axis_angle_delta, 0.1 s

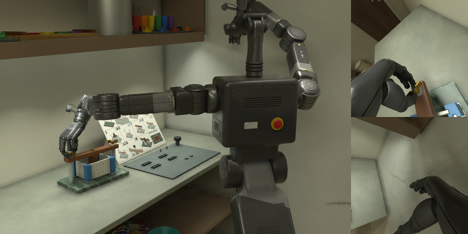R 565 -114 1408, 0 0 -100, 100 0 0, 96, tips 15 -12 123, 21 106 124, 4 106 125, -13 107 122, -28 104 102. L 218 713 976, 0 -1 -100, 71 -70 1, 15, tips 15 -30 123, 23 -61 124, 6 -61 123, -10 -40 65, -21 -39 58. Base. Camera -1398 559 1515, 96 -18 -24, -18 -98 -1

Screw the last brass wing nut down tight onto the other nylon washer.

right position: 0.0 0.0 0.0
left position: 0.5 0.1 0.0; rotation: 0.69 0.23 0.68 0.3; gripper: 0.0; thumb: 0.5 -3.0 -1.2; index: -0.2 1.2 -0.4; middle: 0.0 1.1 -0.5; ring: 0.0 0.0 -0.3; little: 0.1 -0.1 -0.3
base: 0.0 0.0 0.0
